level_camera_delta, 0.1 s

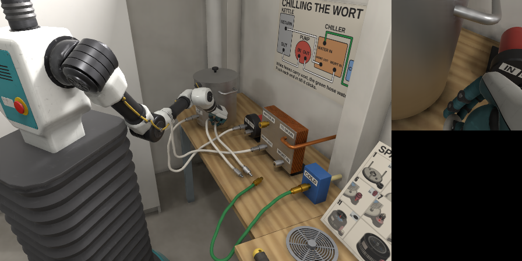R 56 654 1173, -20 93 31, 93 9 35, 1, tips 12 38 124, 26 49 125, 3 58 126, -10 43 56, -22 42 51. Base. Camera 726, -3 51 86, 100 5 0

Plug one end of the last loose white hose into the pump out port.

R502507501500506504499t508535482i493485492m502481490r500500500l501499500 B500500500
